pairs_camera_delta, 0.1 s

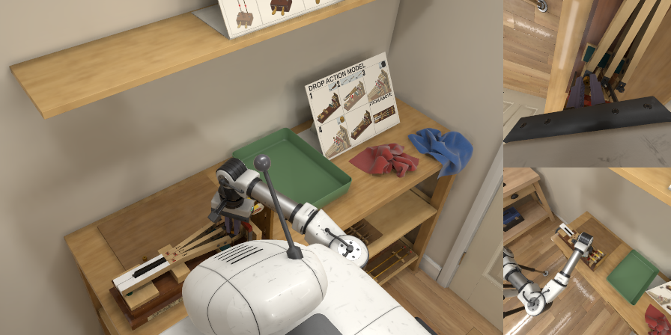R -54 178 1412, -1 73 68, -94 -24 24, 12. Base. Camera 2093, 1 -73 -68

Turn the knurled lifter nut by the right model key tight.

position x=+0 y=+0 z=+0 rotation rx=-0.3 ry=+20.1 rz=+18.8 grip=-4
